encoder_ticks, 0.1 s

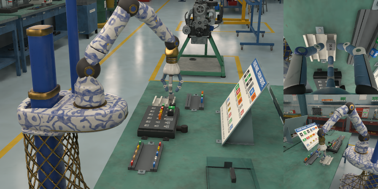R joints -22 30 20 106 -13 46 78, 416 275 64, 0 1 -100, 87 -50 0, 41, tips 0 -29 147, 24 14 146, -24 14 146. Torso joints 525. Base. Camera 630 -1707 705, -18 93 -32, 98 18 -1
1798,2384,2272,3256,1900,2572,2936,41,0,-29,147,24,14,146,-24,14,146,525,0,0,2048

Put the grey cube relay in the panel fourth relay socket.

1792,2402,2265,3260,1892,2550,2942,41,0,-29,146,25,14,147,-24,14,146,525,0,0,2048
